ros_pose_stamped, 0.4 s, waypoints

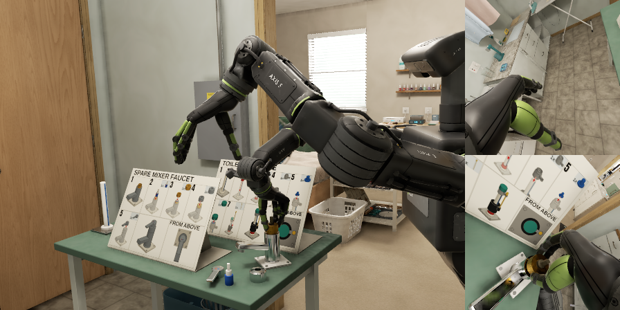R 455 -273 127, 0 1 -100, -60 -80 -1, 32, tips 17 23 124, 24 70 125, 6 69 125, -10 42 57, -22 42 51. L 568 162 422, 0 0 -100, -100 0 0, 96, tips 15 12 123, 21 -106 124, 4 -106 125, -13 -107 122, -28 -104 102. Base. Camera 420 1055 572, 11 -98 -16, -99 -10 -5
right_pose: {position: {x: 0.4547, y: -0.2731, z: 0.1265}, orientation: {x: -0.948, y: 0.318, z: 0.001, w: 0.003}}
right_gripper: {position: 0.0319}
right_thumb: {thumb_x: 0.0168, thumb_y: 0.0226, thumb_z: 0.1243}
right_index: {index_x: 0.0242, index_y: 0.0699, index_z: 0.1253}
right_middle: {middle_x: 0.0059, middle_y: 0.0692, middle_z: 0.1254}
right_ring: {ring_x: -0.0101, ring_y: 0.0418, ring_z: 0.0566}
right_little: {little_x: -0.0218, little_y: 0.0416, little_z: 0.0515}
left_pose: {position: {x: 0.5676, y: 0.1618, z: 0.4215}, orientation: {x: 0.707, y: -0.707, z: -0.001, w: 0.001}}
left_gripper: {position: 0.0960}
left_thumb: {thumb_x: 0.0151, thumb_y: 0.0120, thumb_z: 0.1231}
left_index: {index_x: 0.0211, index_y: -0.1056, index_z: 0.1242}
left_middle: {middle_x: 0.0040, middle_y: -0.1062, middle_z: 0.1253}
left_ring: {ring_x: -0.0125, ring_y: -0.1069, ring_z: 0.1215}
left_little: {little_x: -0.0281, little_y: -0.1044, little_z: 0.1022}
base: {forward: 0.0000, left: 0.0000, turn_left: 0.000}

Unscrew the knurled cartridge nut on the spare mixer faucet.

right_pose: {position: {x: 0.4546, y: -0.2725, z: 0.1255}, orientation: {x: -0.993, y: -0.120, z: 0.002, w: 0.002}}
right_gripper: {position: 0.0166}
right_thumb: {thumb_x: 0.0176, thumb_y: 0.0643, thumb_z: 0.1067}
right_index: {index_x: 0.0214, index_y: 0.0478, index_z: 0.1183}
right_middle: {middle_x: 0.0055, middle_y: 0.0477, middle_z: 0.1164}
right_ring: {ring_x: -0.0107, ring_y: 0.0422, ring_z: 0.0564}
right_little: {little_x: -0.0216, little_y: 0.0421, little_z: 0.0508}
left_pose: {position: {x: 0.5680, y: 0.1618, z: 0.4212}, orientation: {x: 0.707, y: -0.707, z: -0.001, w: 0.000}}
base: {forward: 0.0000, left: 0.0000, turn_left: 0.001}
